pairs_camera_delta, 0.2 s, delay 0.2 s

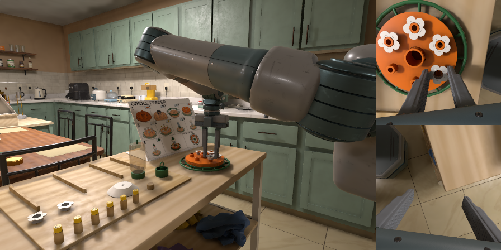R 424 -39 1106, -21 98 6, -46 -15 87, 97. L 94 122 925, 0 99 16, 90 8 -43, 36. Base. Camera 1154, 0 -99 -17

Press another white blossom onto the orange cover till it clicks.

R: position x=+0 y=+0 z=+0 rotation rx=+0.0 ry=+0.0 rz=-0.1 | L: position x=-1 y=+9 z=+2 grip=+10 | base forward=+0 left=+0 turn_left=+0.0
